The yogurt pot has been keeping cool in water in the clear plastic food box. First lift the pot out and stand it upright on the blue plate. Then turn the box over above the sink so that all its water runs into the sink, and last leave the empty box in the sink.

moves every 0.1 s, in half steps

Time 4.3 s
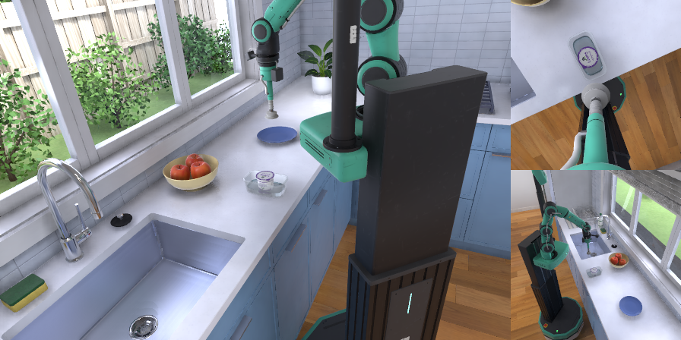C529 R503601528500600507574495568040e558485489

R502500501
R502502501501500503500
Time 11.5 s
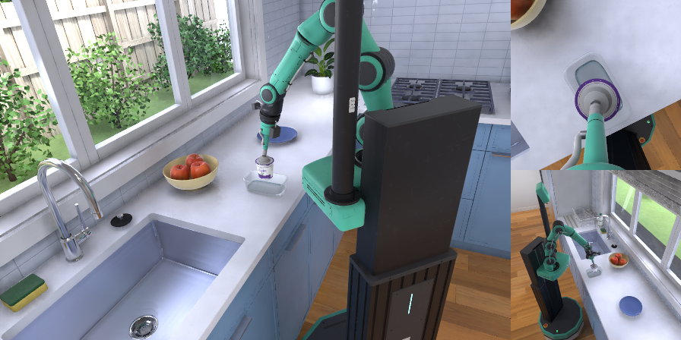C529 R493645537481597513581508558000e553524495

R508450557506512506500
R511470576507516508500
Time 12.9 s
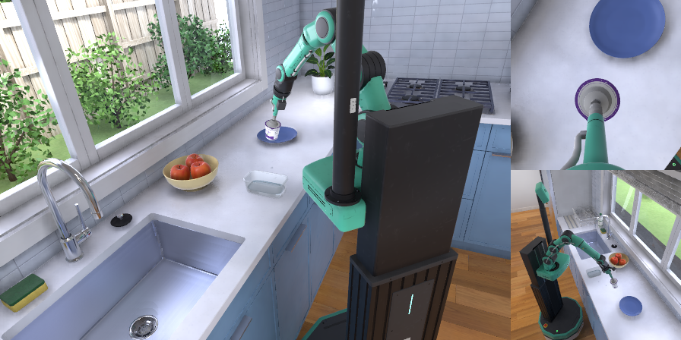C529 R506640609477589540597517519000e552536523

R517514607504512502500
R518516605504512500500
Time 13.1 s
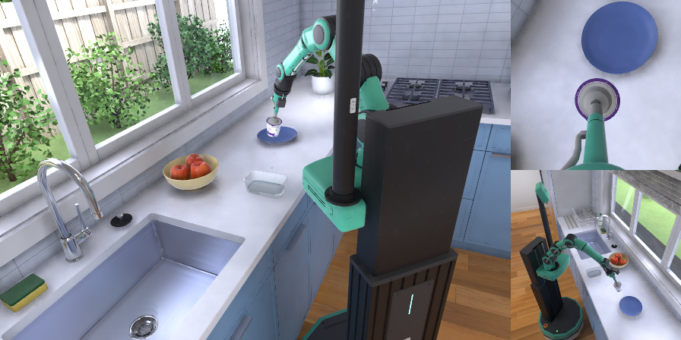C529 R507641617478589541597517516000e551543531

R517516603503512499500
R513518594502510501500
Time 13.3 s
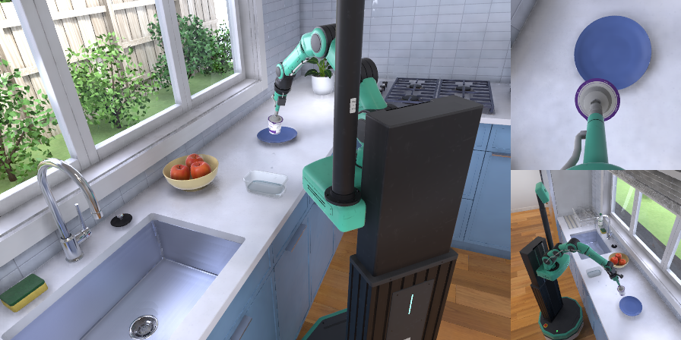C529 R510643631481589542598516510000e550550537

R512524586502508501500
R510530574500508500500
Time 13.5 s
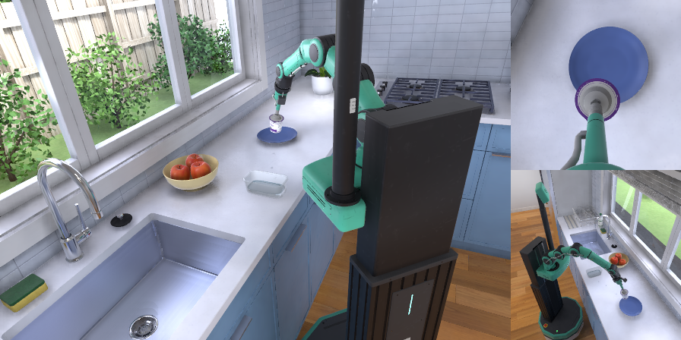C529 R511646640482589541598516507000e550558543

R508534561498506499500
R505532546498504499500
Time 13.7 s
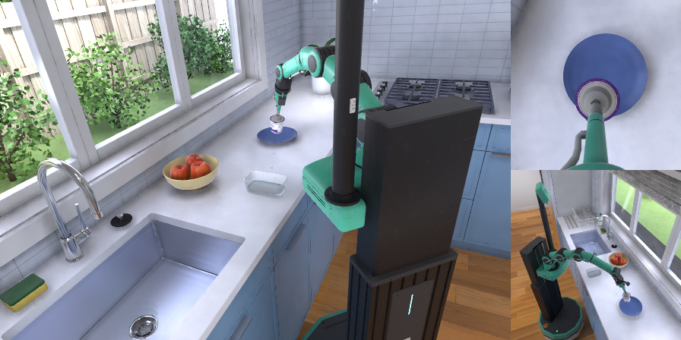C529 R512650646484590540599516504000e549568548

R502528533498502499500
R501520523
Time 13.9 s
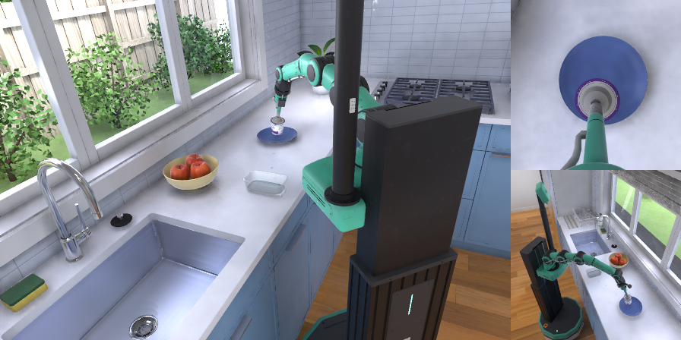C529 R513652649485591539599515503000e549576551

R500514516500500500500
R500506512502500501500
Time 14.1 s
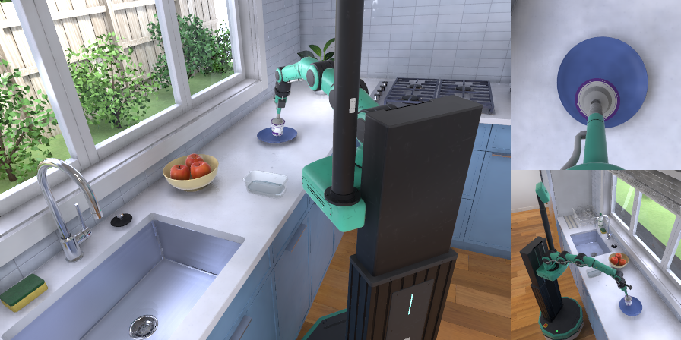C529 R513655650485591538599515503000e549579552

hold
hold
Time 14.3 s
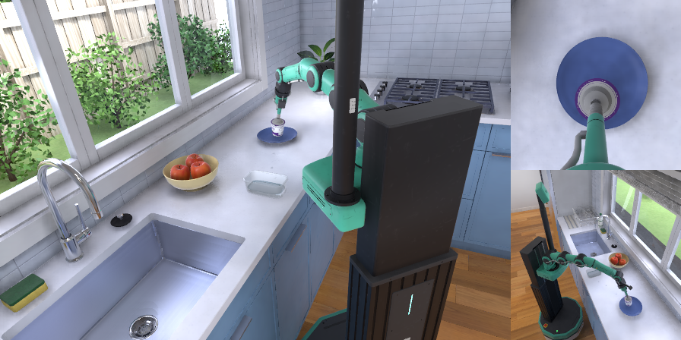C529 R513655650485591538599515503000e549579552

hold
hold
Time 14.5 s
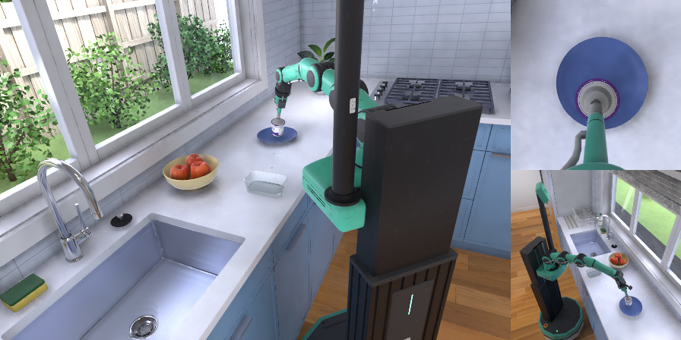C529 R513655650485591538599515503000e549579552

hold
R499502506
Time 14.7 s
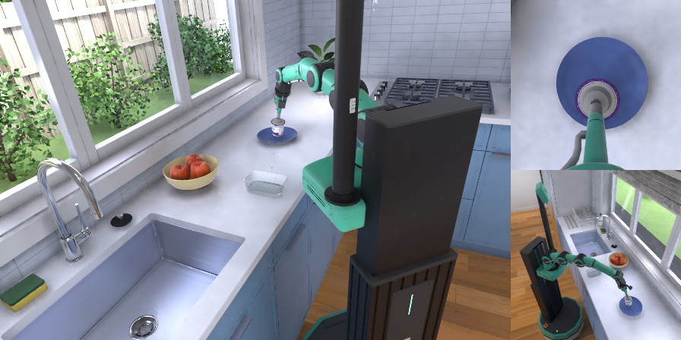C529 R513655650485591538599515503000e549579552

R498508508
R498510508501502498500
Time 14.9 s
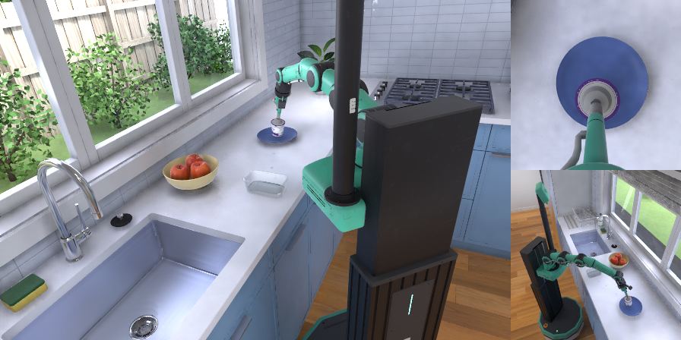C529 R513655650485591538599515503000e549579552

R501512507
R500512509
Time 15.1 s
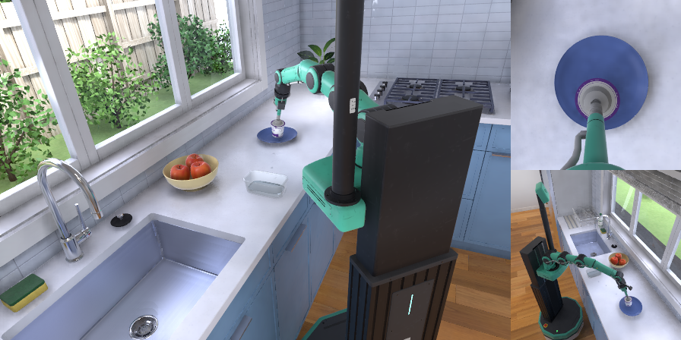C529 R513657650486591538599514502000e548581552

R500510509
R498510508500500500500
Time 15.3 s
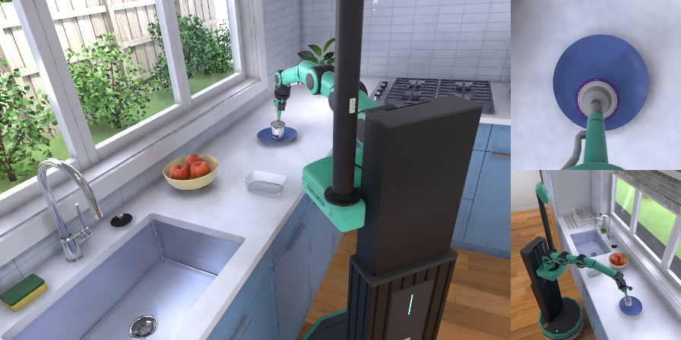C529 R513658650486591538599514502000e548582552

R499512506
R499514506
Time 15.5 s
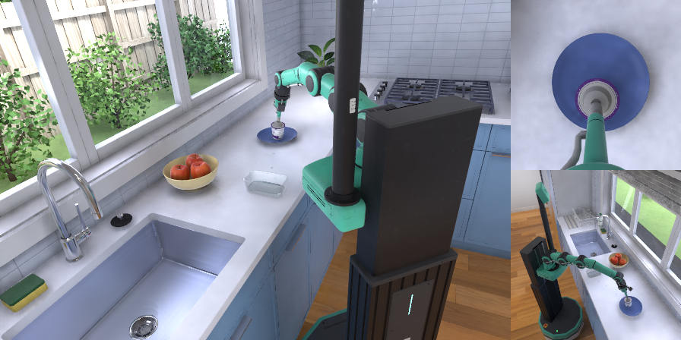C529 R513659650487592537599513502000e548583552

R500510509
R499500506
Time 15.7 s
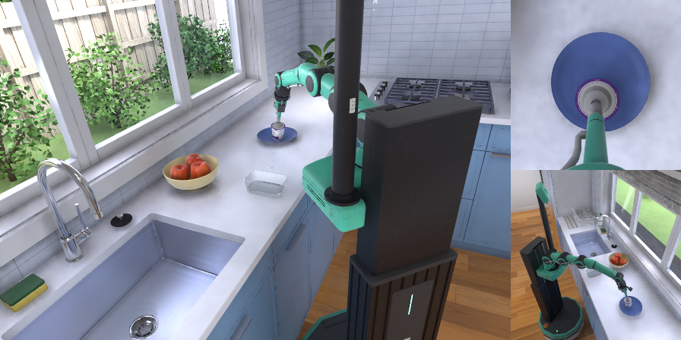C529 R513660650487592538599513502000e548584552

R501500507
hold
